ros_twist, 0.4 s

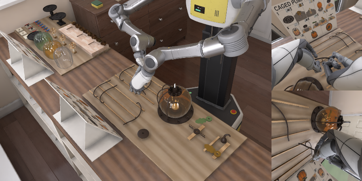R 620 -136 925, 71 -17 -68, -15 91 -39, 0, tips 19 44 122, 20 58 124, 7 49 68, -11 47 61. L 645 -89 950, -39 -23 -89, -90 32 31, 4, tips 17 -36 121, 19 -66 123, 7 -47 79, -10 -43 70. Base. Camera 1386 620 1903, -51 -51 -69, -63 77 -10

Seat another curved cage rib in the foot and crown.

right_twist: {linear: {x: 0.000, y: 0.000, z: 0.000}, angular: {x: 0.00, y: 0.00, z: 0.00}}
right_gripper: {position: 0.000}
right_thumb: {thumb_x: 0.000, thumb_y: 0.000, thumb_z: 0.000}
right_index: {index_x: 0.000, index_y: 0.000, index_z: 0.000}
right_middle: {middle_x: 0.000, middle_y: 0.000, middle_z: 0.000}
right_ring: {ring_x: 0.000, ring_y: 0.000, ring_z: 0.000}
left_twist: {linear: {x: -0.002, y: 0.000, z: -0.003}, angular: {x: 0.00, y: 0.00, z: 0.00}}
left_gripper: {position: 0.000}
left_thumb: {thumb_x: 0.003, thumb_y: -0.010, thumb_z: 0.003}
left_index: {index_x: 0.003, index_y: 0.009, index_z: 0.002}
left_middle: {middle_x: 0.000, middle_y: 0.000, middle_z: 0.000}
left_ring: {ring_x: 0.000, ring_y: 0.000, ring_z: 0.000}
cmd_vel: {linear: {x: 0.000, y: 0.000}, angular: {z: 0.000}}
